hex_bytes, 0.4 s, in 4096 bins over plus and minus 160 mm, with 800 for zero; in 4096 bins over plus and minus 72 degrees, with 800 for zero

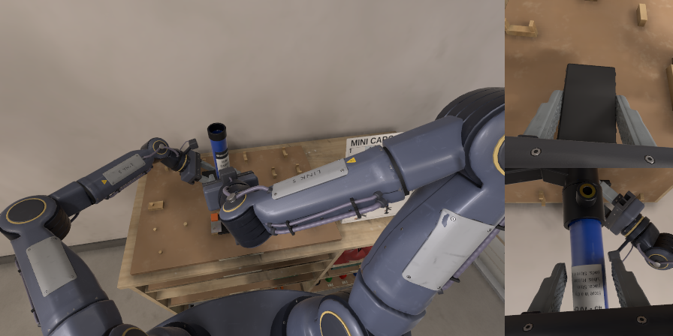R -70 440 348, -28 53 80, -94 0 -33, 48. L -140 645 510, 70 71 12, 16 0 -99, 54. Base. Camera 724, 0 76 65, 100 0 0

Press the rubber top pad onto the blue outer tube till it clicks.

8007FA72A80080080090F89C7F67587FD8027FE8AB800800800
